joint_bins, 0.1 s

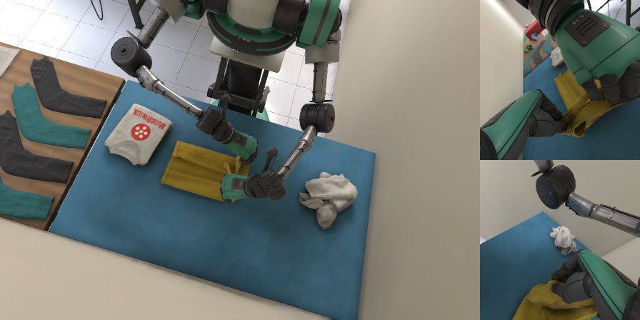R joints 76 23 -78 96 90 -56 -26, 430 112 138, 0 11 -99, -1 99 11, 2, tips 15 35 125, 23 52 126, 3 51 126, -13 47 121, -28 49 109. L joints 60 19 -31 70 69 -96 -60, 566 109 138, 0 6 -100, -1 100 6, 0, tips 13 -37 126, 18 -50 125, 4 -51 126, -13 -47 122, -28 -49 110. Torso joints 266. Base. Camera 807 115 1031, -36 -2 -93, -28 96 9

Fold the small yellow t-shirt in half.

128 135 130 133 131 127 125 0 128 128 128 128 128 128 128 128 128 128 128 128 128 128 128 130 124 126 127 126 129 132 0 128 128 128 128 128 128 128 128 128 128 128 128 128 128 128 128 128 128 128
